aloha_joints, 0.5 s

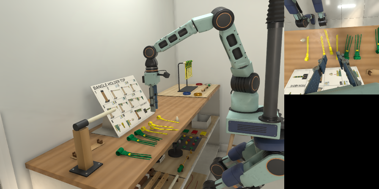R joints -65 25 -45 99 19 64 3, 444 240 134, 0 0 -100, -20 98 0, 40. Torso joints 248. Base. Camera -22 1160 423, 49 -85 -21, -87 -49 -8
[-1.135, 0.442, -0.783, 1.724, 0.337, 1.114, 0.045, 0.29, 0.248, 0.000, 0.000, 0.000]

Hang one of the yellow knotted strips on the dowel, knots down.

[-1.137, 0.435, -0.786, 1.718, 0.331, 1.124, 0.050, 0.29, 0.195, 0.000, 0.000, 0.000]
